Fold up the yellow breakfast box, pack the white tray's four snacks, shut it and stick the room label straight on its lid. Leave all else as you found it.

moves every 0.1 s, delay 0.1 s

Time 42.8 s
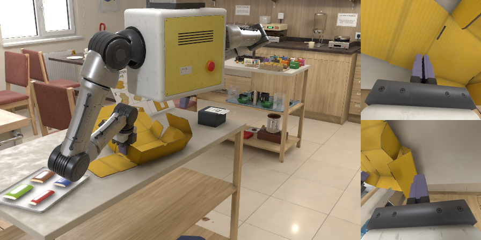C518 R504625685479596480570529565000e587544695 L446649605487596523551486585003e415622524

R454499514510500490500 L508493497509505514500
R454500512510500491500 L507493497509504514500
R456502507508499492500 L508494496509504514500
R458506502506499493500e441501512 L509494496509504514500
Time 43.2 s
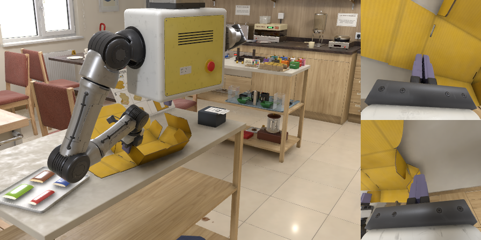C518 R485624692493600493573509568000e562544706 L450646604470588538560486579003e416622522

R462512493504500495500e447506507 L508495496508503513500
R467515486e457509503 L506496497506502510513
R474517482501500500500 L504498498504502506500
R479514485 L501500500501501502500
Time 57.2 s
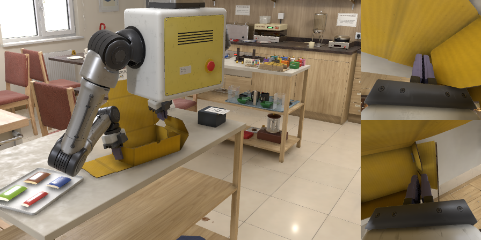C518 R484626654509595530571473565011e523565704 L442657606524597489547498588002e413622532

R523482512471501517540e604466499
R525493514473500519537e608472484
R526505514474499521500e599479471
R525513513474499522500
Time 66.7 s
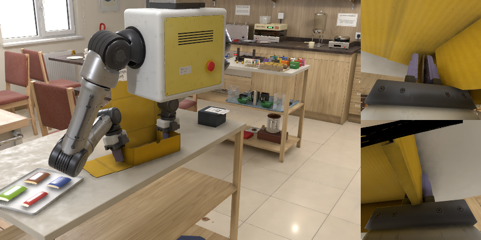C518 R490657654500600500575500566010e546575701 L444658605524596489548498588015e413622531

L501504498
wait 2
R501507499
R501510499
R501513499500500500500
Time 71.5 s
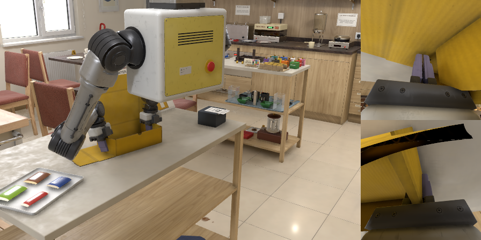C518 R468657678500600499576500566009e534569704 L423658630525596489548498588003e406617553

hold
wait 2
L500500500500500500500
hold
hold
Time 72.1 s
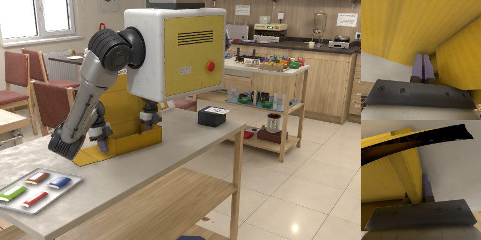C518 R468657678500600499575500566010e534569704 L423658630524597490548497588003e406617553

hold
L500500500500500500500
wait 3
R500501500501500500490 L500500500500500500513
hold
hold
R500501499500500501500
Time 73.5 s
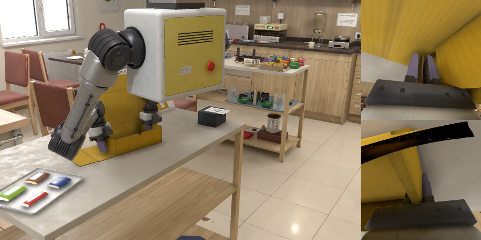C518 R468657678500600500576500565009e534569704 L423658630524597490548498588015e406617553

R500501500 L498497499503497509500
L499495499504498509500
L506494497504500510500
L513494494505504510500
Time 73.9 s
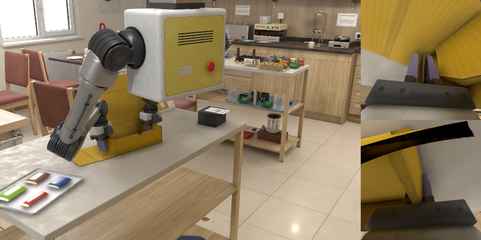C518 R468657678500600500576500566009e534569704 L422657629513599494545499589016e406617551

R500501500 L516494495504511507500
L514493498503516505500
L509491502502519503500
L506492502501519502500
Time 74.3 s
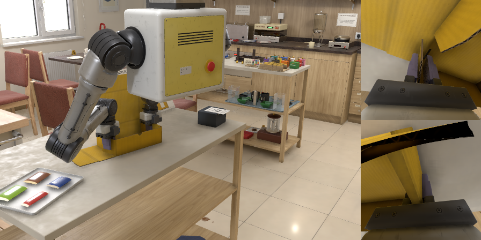C518 R468657678500600499576500566009e534569704 L428654628501600500557500582016e405617550

L503492503500519501500
L504490503500517500500
L502480502500511500500
L498473498500503500485
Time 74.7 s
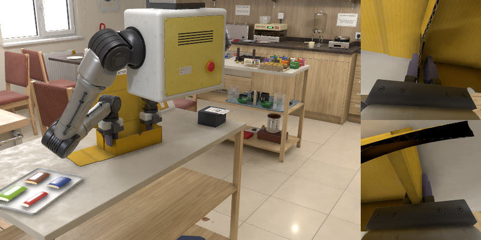C518 R468657678500600500576500566009e534569704 L430650629499600501577500564016e401614553

L486476489501498497500
L475485479503496494500
L467493473505496492500
L465497472506497491500
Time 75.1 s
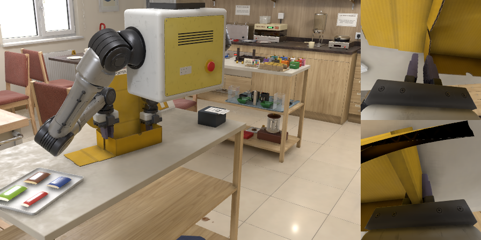C518 R468657678500600500576500566009e534569704 L425641625503600503577496564016e395611548

R500501500499500502500 L463500471507499490500
R500501500498500503500 L463502470509500490500
R500501500498500504500 L463504470509500490500
R500501500497500504500 L465509472509500490500
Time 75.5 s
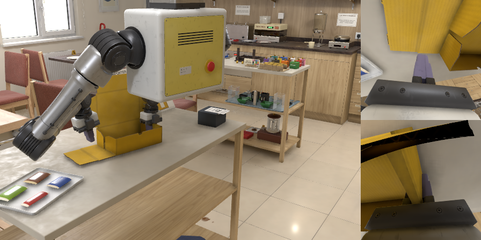C518 R468657678498600498575503566009e535569704 L409640613517598514574478564000e387605526

R501501501497500504500 L470522476508500491500
R501501501498500503500 L477533481506500493500
R501501500499500502500 L484537486504499495500e510503484
R500501500499500502500 L491534492503499497500
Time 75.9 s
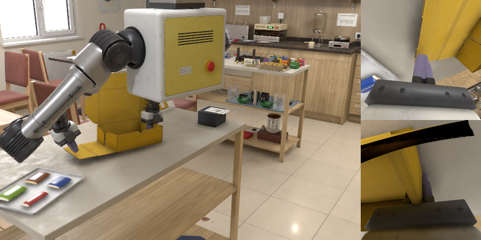C518 R468657678494600494575508565009e538569704 L397648602530592524570462560000e386599510

L502521500
L508506508
L509496509
R500501500501500500500 L507490506500500499500
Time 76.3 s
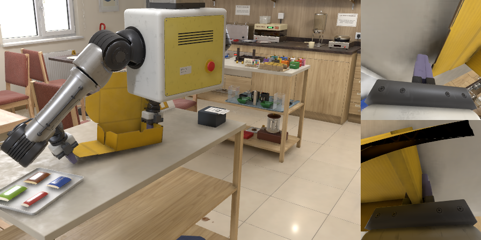C518 R469657678493600493575510565009e538569704 L397657602532591527568458560000e389602510

R500501500502500498500 L508480506502500497500
R498501499504500497500 L511472510505500495500
R498501498504500496500 L516467514506500493500
R498501498503500497500 L520466517507500492516
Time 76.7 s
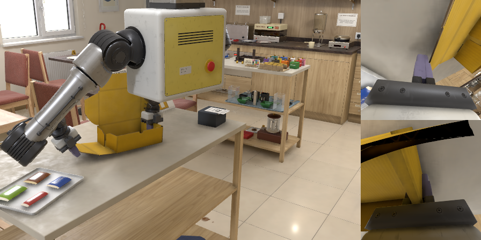C518 R469657679497600497575505566009e537569704 L399650605535589530567454558000e388601510

R499501499502500499500 L522467519508500491500
R499501499501500500500 L524471521507500491536
L526479522504500495500
L526488523501500499540e508514523
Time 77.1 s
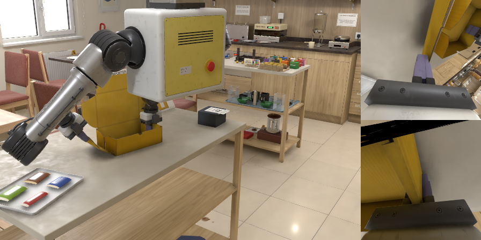C518 R468657678500600500575500566009e534569704 L408636612546580539560440553000e388603513

L526498522499500502540e510516527
L525504522497500504540
L524506520495500505540
L523507520495500505540
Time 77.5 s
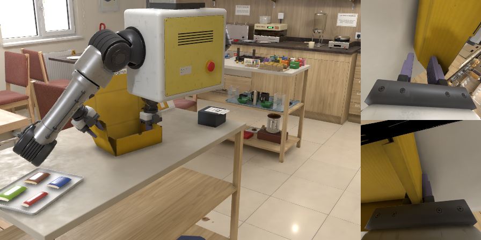C518 R468657678500600500575500566009e534570704 L419634622544581538561442554036e392608524

L522510519496500505540
L521512518497500504500
L520512517
L518513515499501501505
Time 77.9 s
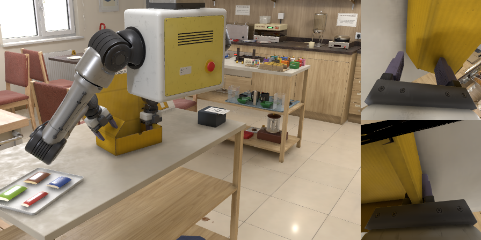C518 R468657678500600499575501566009e535570704 L428638630538586533565449557071e395613536

R499501499501500500500 L512517509498501502500
L506520504497500504482e510506508
L502519501493500508500e508504512
R500501499 L500517499489500512477
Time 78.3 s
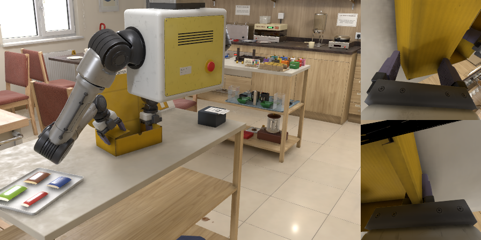C518 R468657678500600500575500566009e534570704 L434646635534589529567455559073e401616543

L499514499487500514500
L500515499487500514484
L500515499488500514500
L500514498489501513490
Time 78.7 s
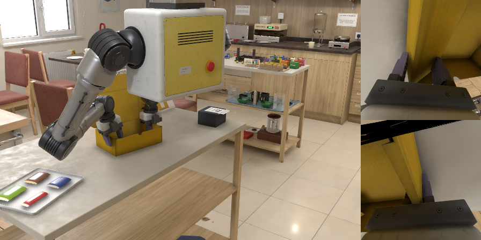C518 R468657678501600500575499566009e534570704 L432650633514598511574482565045e401614552

L499513497490500511490
L499512497491500509490
L498510496494500506490
L499509497497500504490
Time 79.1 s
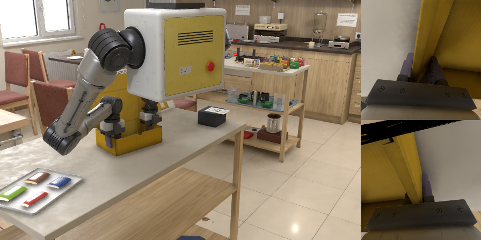C518 R468657678501600500575499566009e534570704 L431654632499600498575502566030e402614557

L499508496498500501490
L498507495499500500490
L496507494500500499490
L496506493501500498490
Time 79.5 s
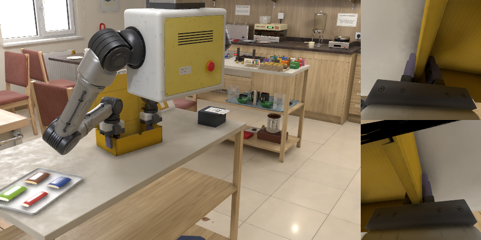C518 R468657679501600500575499566009e534570704 L430654632498600498575502566023e401613557

L495506493502500497490
L496505494502500497491
L497506495501500498492
L498506496500500500493
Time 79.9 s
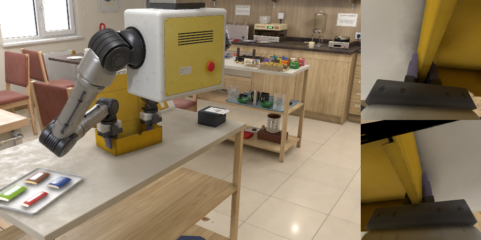C518 R468657678500600500575500566009e534570704 L429654631505600504575494566015e399613552

L499507497496500503493
L500507497494500505494
L500507498496500504494
L501507498498500502495
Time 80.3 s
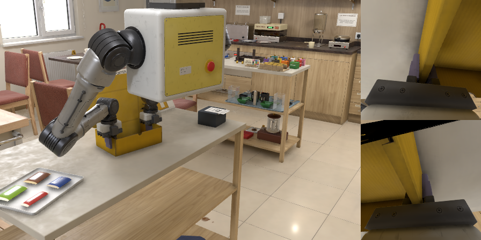C518 R468657678500600500575500566009e534570704 L429654631502600501575498566010e399613554

L501506498499500500495
L501506498500500500495
Le504503498
hold
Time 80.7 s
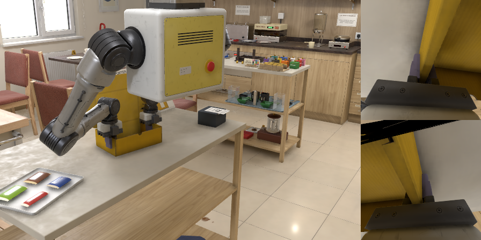C518 R468657678500600500575500566009e534570704 L428654630500600500575500566009e400613554

hold
L501511498500500500508
L501515498
L501519498
L501523498
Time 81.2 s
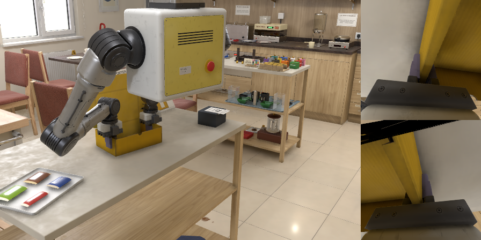C518 R468657678500600500575500566009e534570704 L428654630500600499575500566009e400613554

L501526498
L501519498500500499508
hold
hold
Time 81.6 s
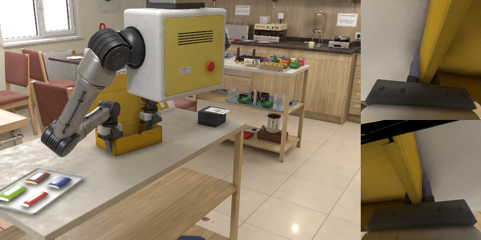C518 R468657678500600500575500566009e534570704 L428657631499600500575500566010e401614554

hold
R500501499500500501525 L502515497499500499524
hold
hold
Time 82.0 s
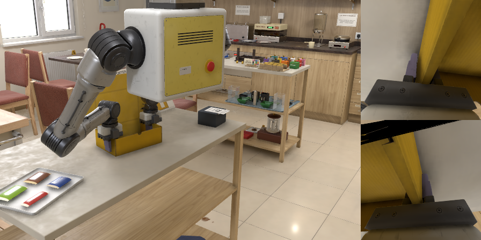C518 R468657678500600500575500566009e534570704 L428658631500600500575500566023e401614554

L501515497
hold
hold
R501499500 L501509497
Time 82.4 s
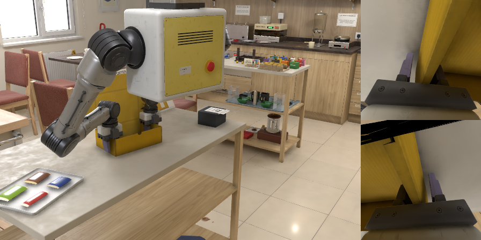C518 R468657678499600500575501566034e534570704 L429658631500600501575499566034e401614554

R502492500 L501492497
R502484499 L502473497
R501477499 L502459498
R501474500500498499500 L500456497e486487507
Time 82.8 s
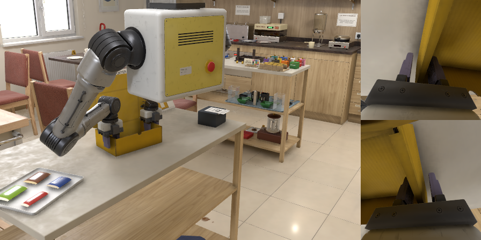C518 R469652678500600500575501566034e535568704 L429650630500600500575500566034e400613554

R502473499500491499500 L497458490e475480504
R502472498500483500500e502479506 L491465482500500500540e466473497
R504472498500473500500 L481480471500500500540e459467481
R508474499500465500500 L475493462499496500540e460468466
